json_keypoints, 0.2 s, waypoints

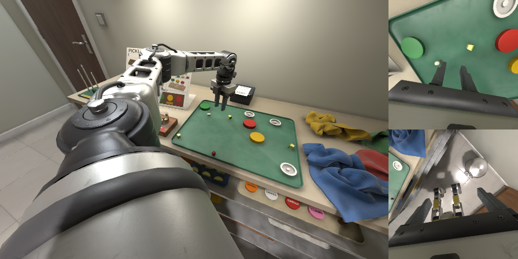R 372 -156 315, 0 0 -100, 0 -100 0, 110. L 457 528 77, 0 0 -100, 15 -99 0, 34. Base. Head 63 42. Camera 79 74 438, 34 66 -67, 89 -46 0
{"right": {"points": [372.1, -155.8, 435.4, 372.1, -90.9, 315.3, 372.1, -220.9, 315.4]}, "left": {"points": [457.8, 528.3, 197.3, 461.3, 501.6, 77.4, 453.3, 554.6, 77.3]}, "base": [0.0, 0.0, 0.000], "head": [1.091, 0.728]}

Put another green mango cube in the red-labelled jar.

{"right": {"points": [372.4, -155.3, 435.5, 372.4, -90.4, 315.5, 372.4, -220.4, 315.6]}, "left": {"points": [498.4, 504.4, 182.2, 500.6, 477.5, 62.2, 495.4, 530.9, 62.1]}, "base": [-0.2, 0.0, 0.000], "head": [1.073, 0.725]}
